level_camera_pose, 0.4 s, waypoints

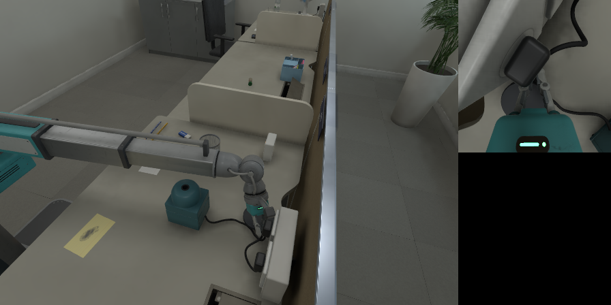R 114 664 396, 19 86 -47, -94 1 -35, 5. Camera 697, 2 67 75, 100 -3 0
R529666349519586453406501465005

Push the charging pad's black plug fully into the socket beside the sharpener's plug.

R516654350529562427406502465000
